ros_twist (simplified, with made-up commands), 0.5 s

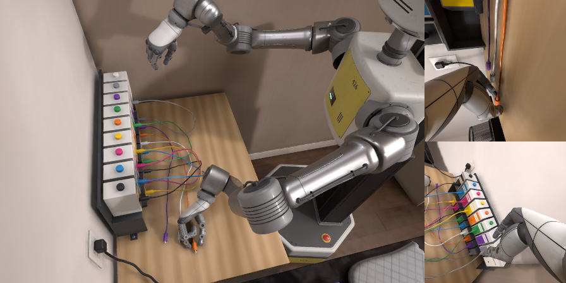R 738 -74 384, 19 -18 -97, 71 71 1, 12, tips 15 31 134, 16 71 136, 7 47 80, -11 43 71. L 596 396 11, -23 81 -54, -96 -27 0, 11, tips 15 -31 134, 16 -70 136, 6 -47 80, -11 -43 71. Base. Camera 568 691 966, -2 -61 -79, -100 -3 4

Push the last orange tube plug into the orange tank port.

right_twist: {linear: {x: 0.000, y: 0.000, z: 0.000}, angular: {x: 0.00, y: 0.00, z: 0.00}}
right_gripper: {position: 0.012}
right_thumb: {thumb_x: 0.000, thumb_y: 0.000, thumb_z: 0.000}
right_index: {index_x: 0.000, index_y: 0.000, index_z: 0.000}
right_middle: {middle_x: 0.000, middle_y: 0.000, middle_z: 0.000}
right_ring: {ring_x: 0.000, ring_y: 0.000, ring_z: 0.000}
left_twist: {linear: {x: 0.000, y: 0.000, z: -0.002}, angular: {x: 0.00, y: 0.00, z: 0.00}}
left_gripper: {position: 0.000}
left_thumb: {thumb_x: 0.002, thumb_y: -0.014, thumb_z: -0.001}
left_index: {index_x: 0.002, index_y: 0.019, index_z: -0.001}
left_middle: {middle_x: 0.000, middle_y: 0.000, middle_z: 0.000}
left_ring: {ring_x: 0.000, ring_y: 0.000, ring_z: 0.000}
cmd_vel: {linear: {x: 0.000, y: 0.000}, angular: {z: 0.000}}
